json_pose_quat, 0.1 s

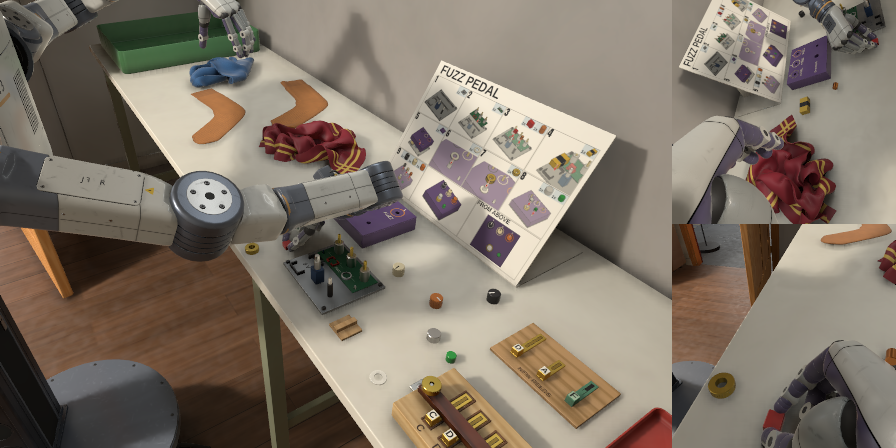R 534 -51 14, -57 -14 -81, -24 97 0, 5, tips 16 32 125, 16 61 125, 6 44 73, -10 40 65, -21 39 58. L 460 380 262, 0 0 -100, -71 71 0, 96, tips 15 12 123, 21 -106 124, 4 -106 125, -13 -107 122, -28 -104 102. Base. Camera 427 -817 627, 20 78 -60, 97 -24 1
{"right": {"position": [0.534, -0.051, 0.014], "rotation": [0.307, 0.116, -0.944, 0.037], "gripper": 0.005, "thumb": [0.016, 0.032, 0.125], "index": [0.016, 0.061, 0.125], "middle": [0.006, 0.044, 0.073], "ring": [-0.010, 0.040, 0.065], "little": [-0.021, 0.039, 0.058]}, "left": {"position": [0.460, 0.380, 0.262], "rotation": [0.001, -0.384, 0.923, -0.001], "gripper": 0.096, "thumb": [0.015, 0.012, 0.123], "index": [0.021, -0.106, 0.124], "middle": [0.004, -0.106, 0.125], "ring": [-0.013, -0.107, 0.122], "little": [-0.028, -0.104, 0.102]}, "base": [0.000, 0.000, 0.000]}

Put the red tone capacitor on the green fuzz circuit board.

{"right": {"position": [0.534, -0.051, 0.015], "rotation": [0.300, 0.116, -0.946, 0.035], "gripper": 0.000, "thumb": [0.015, 0.037, 0.123], "index": [0.016, 0.057, 0.124], "middle": [0.006, 0.044, 0.070], "ring": [-0.010, 0.040, 0.062], "little": [-0.020, 0.039, 0.055]}}
